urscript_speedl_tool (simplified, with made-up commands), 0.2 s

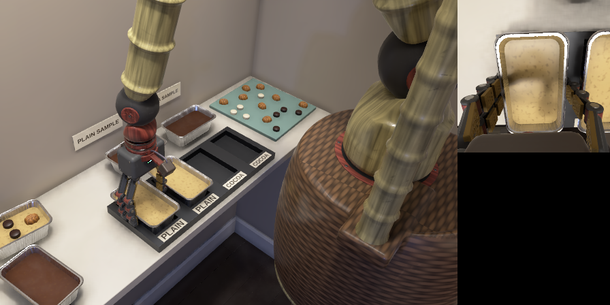R -142 753 701, 0 100 0, 63 0 78, 85. Base. Camera 796, 4 64 77, 100 -7 0

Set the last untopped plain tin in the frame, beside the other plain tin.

speedl(in_tool([-0.001, -0.002, 0.010, 0.00, 0.00, 0.00]), a=5)
rq_move(91)
set_base([0.000, 0.000, 0.00])
